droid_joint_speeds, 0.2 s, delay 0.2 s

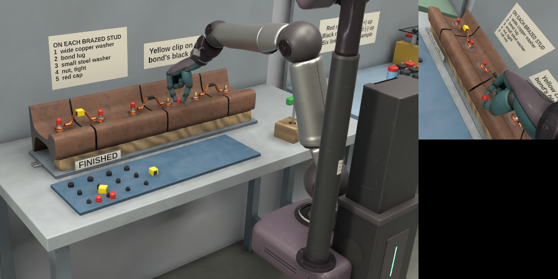R joints -30 17 -36 86 37 52 -48, 585 85 955, 0 -1 -100, 86 50 0, 3, tips 15 33 124, 17 58 126, 7 45 65, -10 41 58, -22 41 52. Torso joints 472. Base. Camera -711 1003 1539, 71 -57 -41, -61 -79 4

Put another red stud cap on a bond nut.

[0.33, 0.46, 0.09, -0.56, 0.21, 0.15, -0.04, 1.00, 0.000, 0.000, 0.000, 0.000, 0.000, 0.000, 0.000, 0.000, 0.000, 0.000, 0.000, 0.000, 0.000, 0.000, 0.000, -0.003, 0.000, 0.000, 0.00]
